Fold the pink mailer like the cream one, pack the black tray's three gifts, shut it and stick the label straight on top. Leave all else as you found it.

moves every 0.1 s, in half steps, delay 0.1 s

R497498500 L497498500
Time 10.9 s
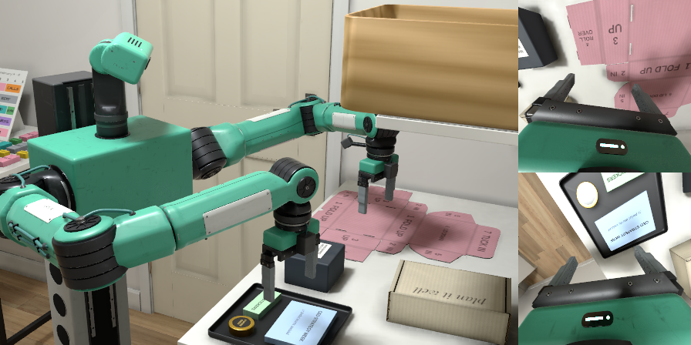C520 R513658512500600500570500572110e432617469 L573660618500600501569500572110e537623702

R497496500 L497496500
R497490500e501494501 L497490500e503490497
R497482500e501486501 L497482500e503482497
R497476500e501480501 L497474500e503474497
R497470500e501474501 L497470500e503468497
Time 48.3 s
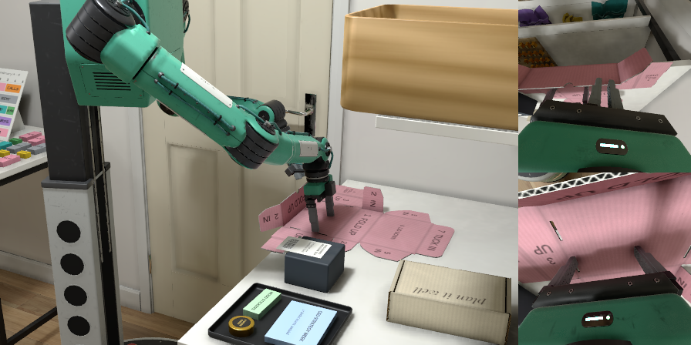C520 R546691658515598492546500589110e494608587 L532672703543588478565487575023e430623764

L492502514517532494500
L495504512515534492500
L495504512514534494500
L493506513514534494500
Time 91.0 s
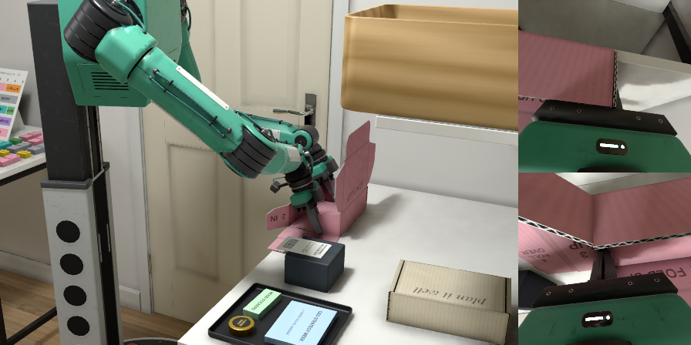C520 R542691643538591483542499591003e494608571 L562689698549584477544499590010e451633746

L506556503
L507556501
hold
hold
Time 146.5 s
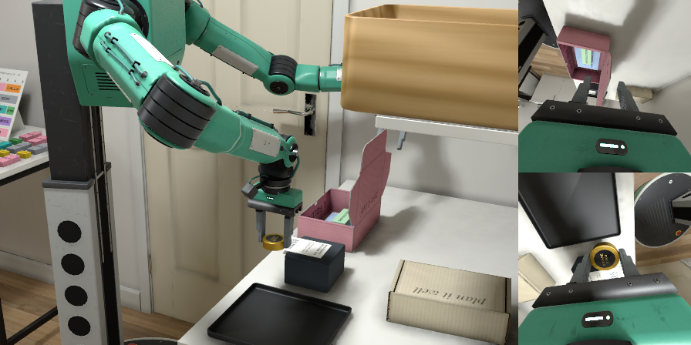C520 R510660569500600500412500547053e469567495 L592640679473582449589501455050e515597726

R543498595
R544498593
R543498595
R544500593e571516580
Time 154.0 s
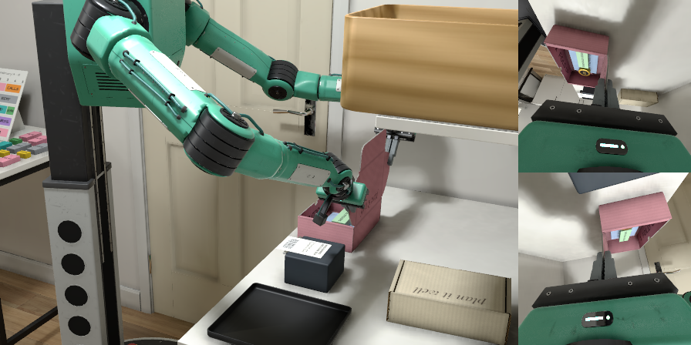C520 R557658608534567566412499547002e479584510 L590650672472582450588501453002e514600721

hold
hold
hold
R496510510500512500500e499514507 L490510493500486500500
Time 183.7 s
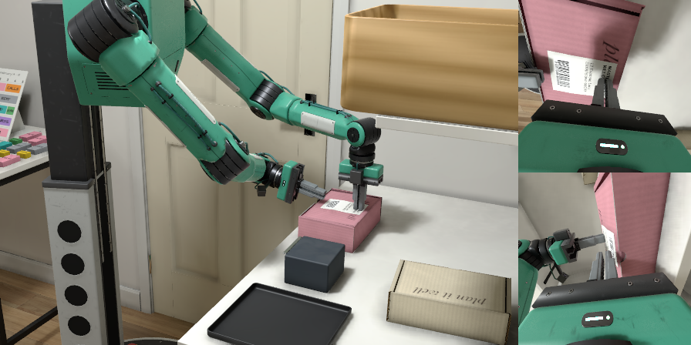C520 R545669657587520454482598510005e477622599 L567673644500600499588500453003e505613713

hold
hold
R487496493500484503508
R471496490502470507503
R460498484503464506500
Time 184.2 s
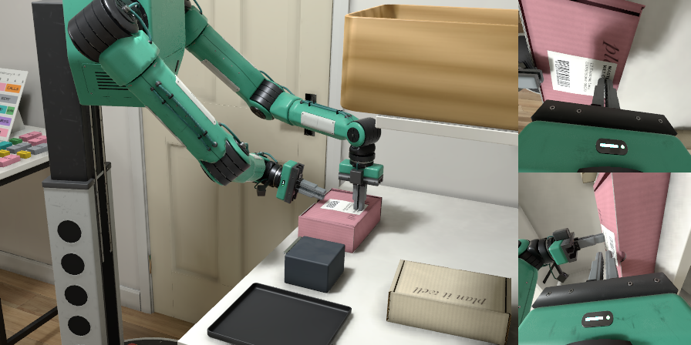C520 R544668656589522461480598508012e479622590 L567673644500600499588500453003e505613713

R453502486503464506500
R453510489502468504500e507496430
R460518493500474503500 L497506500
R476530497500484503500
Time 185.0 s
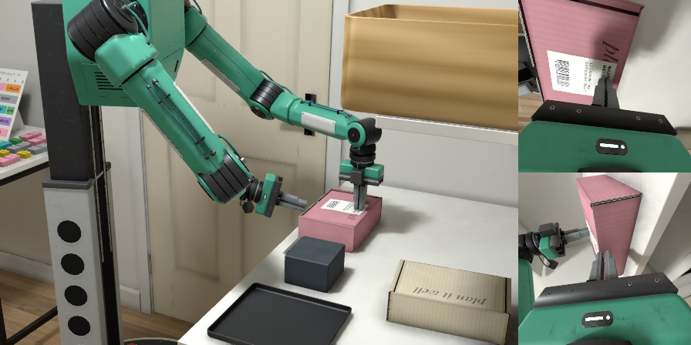C520 R533676653596527490473596503005e478624574 L568673644500600500588500453003e505613712

L532502480
L531502482
L529500483
L529500483
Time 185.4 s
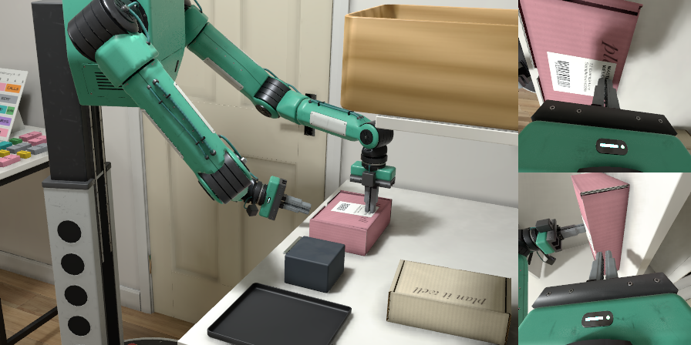C520 R535678652596527490473596503005e478624574 L575673640500600500588500453003e509609705

L529500483
L522498488
L511498494
L487500505
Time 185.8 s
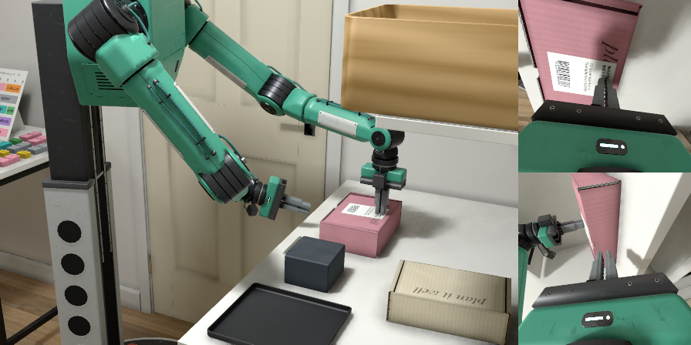C520 R535678652596527490473596503005e478624574 L581673636499600500588501453003e512606698

L464500515
L451502526
L450502527
L450504527
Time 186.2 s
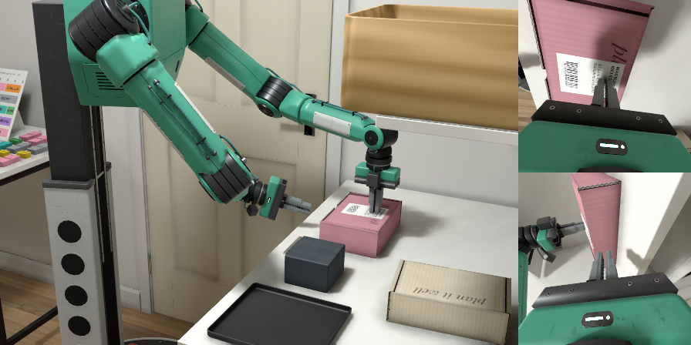C520 R535678652596527490473596503005e478624574 L576673639500600500588500453004e509609704

L453504524
L469504515
L487504505
hold
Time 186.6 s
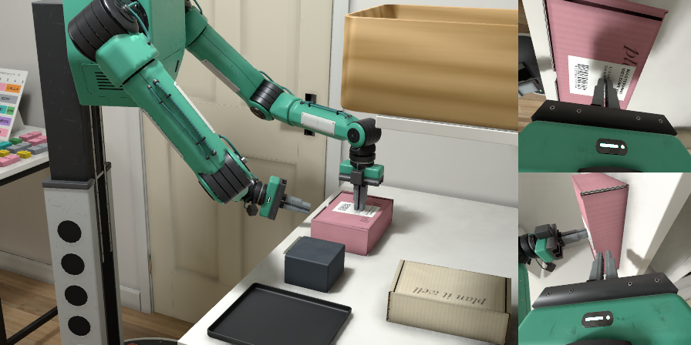C520 R535677653596527490473596503005e478623574 L567674644501600499588499453004e504613713

hold
R514498488500498500500
R529498478 L493504502
R532498478500498500500 L483506506501498501500
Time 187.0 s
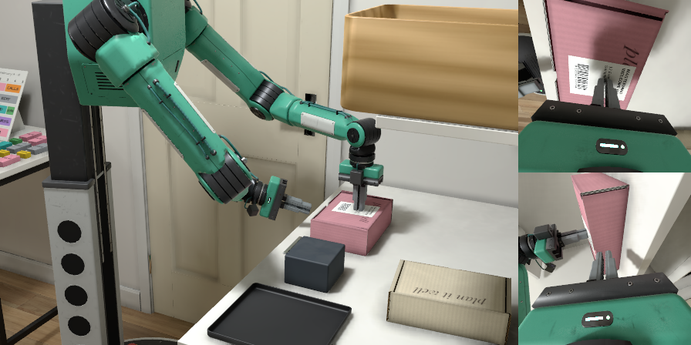C520 R536678652596527490473596502005e479623573 L567674644501600499588499453004e504613713

R521498487e514488491 L469508512
R508498494 L458510518501498501500
L453510521
R504498498 L450510524
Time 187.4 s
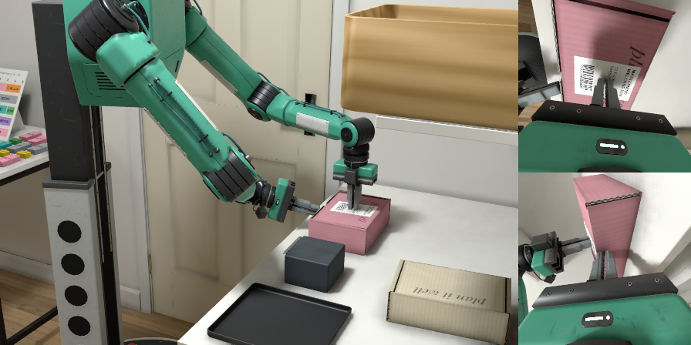C520 R541677649596528491473596502005e481621571 L562674646502600499589498454005e500616720

L454510523
L468510514
hold
hold
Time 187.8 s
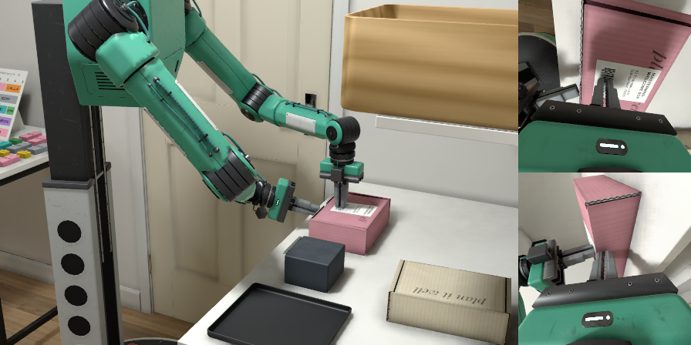C520 R541678649596528491472596502005e481621571 L555674650502600499589498455005e497618724

hold
R479492496500498500500 L494480503502500504515
R453486495500496500540 L499450507501496501540
R443478491500498500540 L511434518497492494540
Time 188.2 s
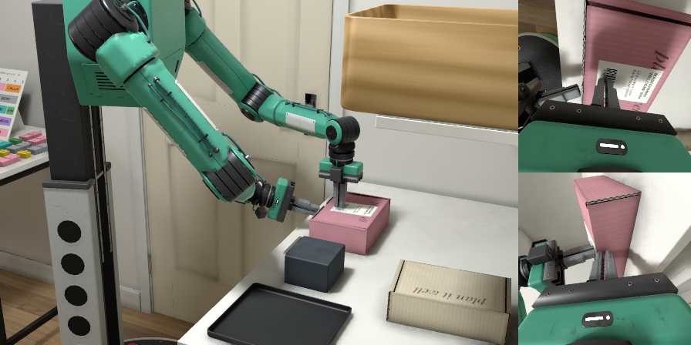C520 R538677648596528492472596502005e480622568 L555671651501600499589499455022e498617725

R447466483500500503540 L514438538492488488537
R451456473500500508540e504488455 L520440557489486482500
R452448469500500511500e507484449 L525442570487484479500
R456448468502500510500e504486452 L525446570487484479500
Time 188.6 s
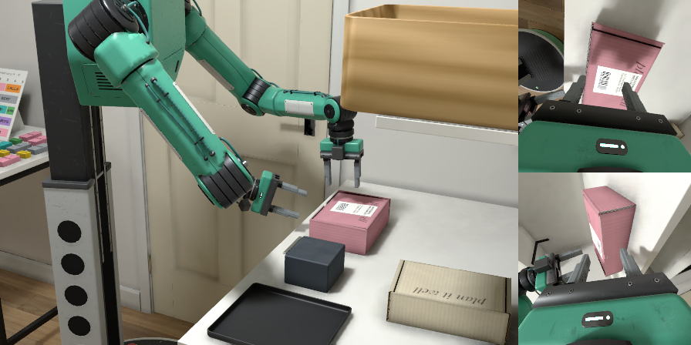C520 R528670645595531493469595502069e480621562 L558659658510599495592489463070e496615735

R462454470500500508500 L522450562489486482500
R477472481 L511468535494492489500
R491490492
hold
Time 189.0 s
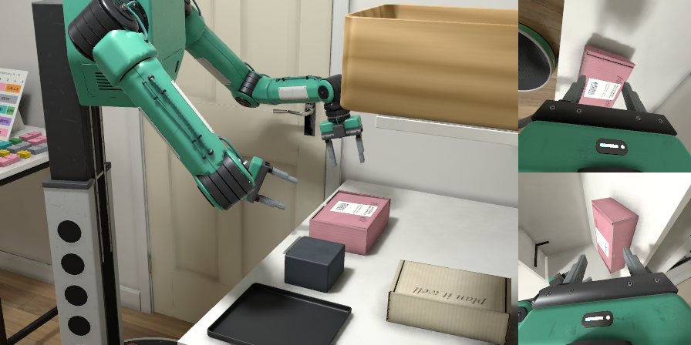C520 R520661639593537493463593502070e480619554 L563649671523597488593474473070e491612748

hold
hold
R497498500 L497498500
hold
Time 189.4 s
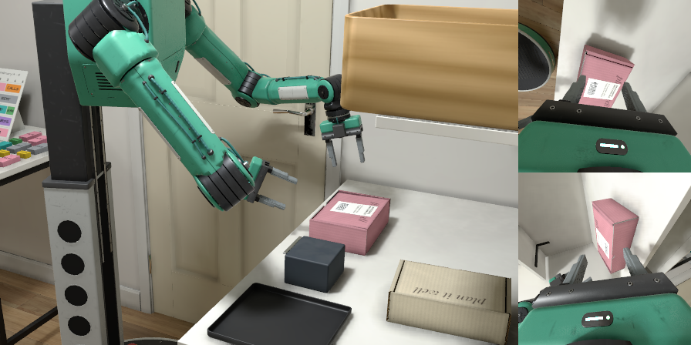C520 R521661639593537493463593502070e480619554 L563650671523597489593475473070e491612748

R497498500 L497498500
hold
hold
hold
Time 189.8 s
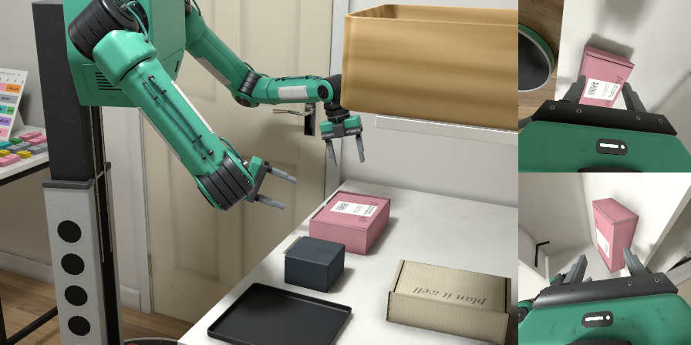C520 R520661639593537493463593502070e480619554 L563650671523597489593475473070e491612748

hold
hold
hold
hold
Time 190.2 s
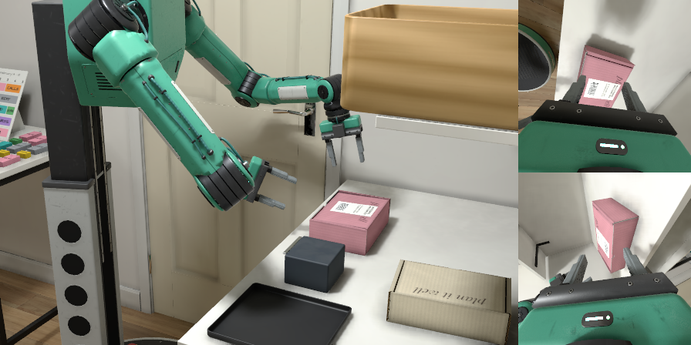C520 R520661639593537493463593502070e480619554 L563650671523597489593475473070e491612748

done
